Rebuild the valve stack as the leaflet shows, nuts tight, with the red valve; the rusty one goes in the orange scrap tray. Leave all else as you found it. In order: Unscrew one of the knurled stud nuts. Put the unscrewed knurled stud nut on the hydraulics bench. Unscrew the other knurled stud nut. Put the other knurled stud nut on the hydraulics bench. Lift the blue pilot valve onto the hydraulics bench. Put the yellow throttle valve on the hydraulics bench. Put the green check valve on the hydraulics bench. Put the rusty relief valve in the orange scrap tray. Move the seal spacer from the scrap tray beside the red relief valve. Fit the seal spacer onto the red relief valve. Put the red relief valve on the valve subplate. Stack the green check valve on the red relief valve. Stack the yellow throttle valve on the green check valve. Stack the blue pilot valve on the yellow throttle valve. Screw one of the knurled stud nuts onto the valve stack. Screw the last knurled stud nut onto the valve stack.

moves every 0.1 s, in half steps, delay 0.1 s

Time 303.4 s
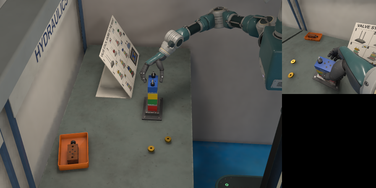C539 R512782625500583444400501503064t515507625i522587626m504586626r487585622l472599605e602744704

R502412494t500501500l500498501
R500428482503498500500l500497501
R501458463507496501500l500497502e471482485
R497498434513492501500l500496502e454494470
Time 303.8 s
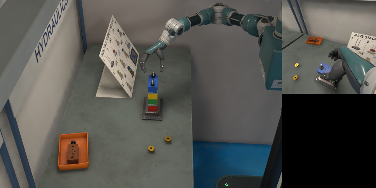C539 R512768624500583444400501502063t515508625i521586626m504586626r487585622l472597606e600740704

R496526411517490502500e439508451
R495542394520488502500l500496502e430514438
R496546390521488503500l500496501e429514429
R497546388521488503500l500496501e430514419
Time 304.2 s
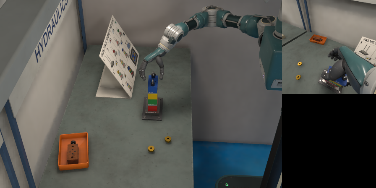C539 R511772608503589454400501496063t515508625i521586626m504586626r487585622l472593608e589740695

R498548391521488503500l500497501e434514412
R498554394521488503500e439512409
R497562398523488504500
R497572407523490504500
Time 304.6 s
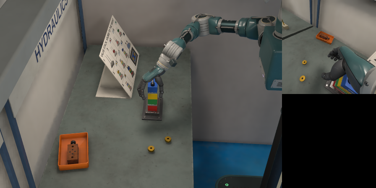C539 R510784584505595470401501486063t515508625i521586626m504586626r487585622l472588609e572743673

R499580414522490506500
R499586419520488507500
R499588422520488507500
R499588422522488506500e485526402
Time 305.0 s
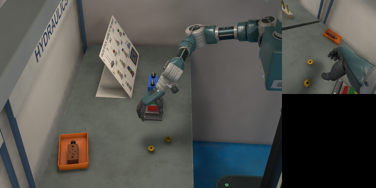C539 R509798569503599483402500479063t515508625i521586626m504586626r487585622l472588609e567748659

R500586425520488504500e490524400
R499570438516490506500e496520417
R502552456512494505500
R501524477
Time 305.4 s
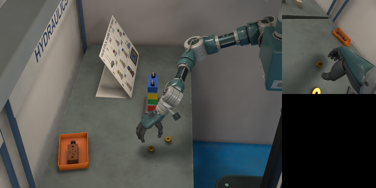C539 R508815555501600497404500471063t515508625i521586626m504586626r487585622l472588609e565753640

hold
R501500501
hold
hold
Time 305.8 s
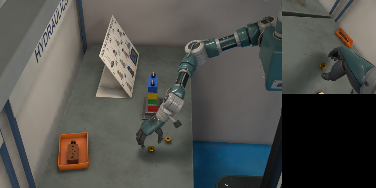C539 R508819552500600500404500470063t515508625i521586626m504586626r487585622l472588609e565754636

hold
hold
R501500501
hold
hold
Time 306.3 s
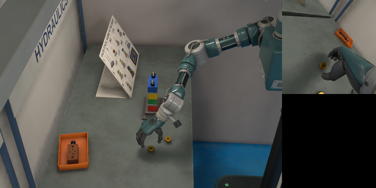C539 R508819553500600500404500470063t515508625i521586626m504586626r487585622l472588609e565755636

hold
Rt500499500i500501500
Rt500495500i501506500m501503500r501494499l500499500
Rt500488500i502513500m501510500r501472489l503481500
Rt500483499i502514500m502517500r502460469l506457485
Rt500485498i502513498m502517499r502467454l506454462
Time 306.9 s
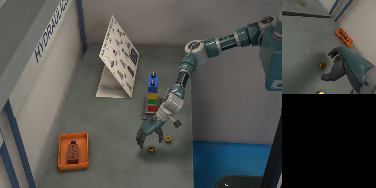C539 R508819553500600500404500470086t515496625i522599626m505596626r488556608l475564608e566755636

Rr502484459l504475453
Rl501494470
Rm500501500
Rr500500498l501500498
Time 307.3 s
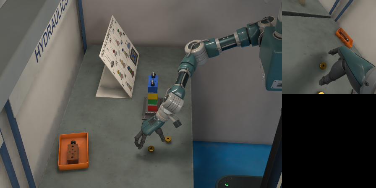C539 R508819553500600500404500470096t515488623i523602626m506606625r490540568l479538563e566755636

Rr500500499l501500498
Rr500500499
R501504499t500510502i500497500m500494501l500501498
R503512500t500516502i500492500m500489501
R504520498t500515501i501492499m500488500
R504522498t500511500m500489500
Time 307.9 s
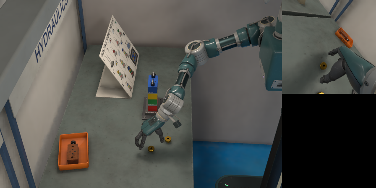C539 R508820553500600500404500470087t515497625i523597627m506600626r490540566l479539560e566755636

R501522499t500510499i500493499m500489499
R501522499t500512500i500489500m500488500
R503522500t500505500i500487500m500488500
R503522500t500504500i500494500m500495500
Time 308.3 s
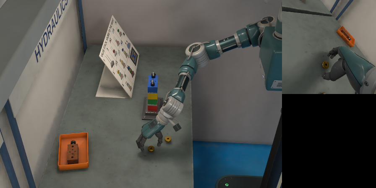C539 R508825553500600500404500470055t515513624i524584625m506583625r490540566l479539560e567758635

R503518500t500502500i500495500m500495500
Rt500503500
Rt500503500l500500499
Rt501514498i499493499m500493498r500500498l500500498
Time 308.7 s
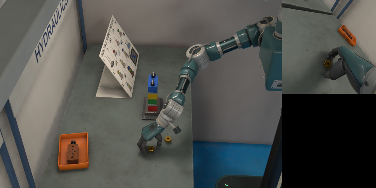C539 R508828553500600500404500470047t515516624i524577625m506577625r490540566l479539560e568759634

Rt502523495i499488498m500488497r500500497l501500497
R501500499t501516497i499492499m500492498r500500497
Rt499490502i501505501m500505502r500500502l500500501
Rt499484502i501508501m500510502r500500502
